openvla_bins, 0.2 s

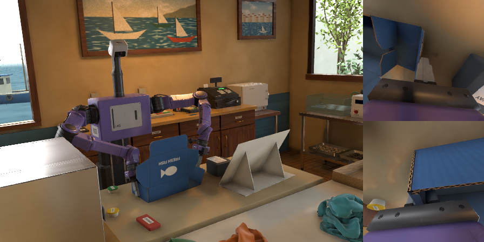R -218 373 1717, 23 97 -9, 80 -13 59, 14. L 89 261 1924, -22 98 0, 77 17 61, 0. Base. Camera 726, -5 -98 -20

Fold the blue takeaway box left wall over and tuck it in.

128 128 128 128 128 128 33 123 145 127 122 127 137 0 128 128 128
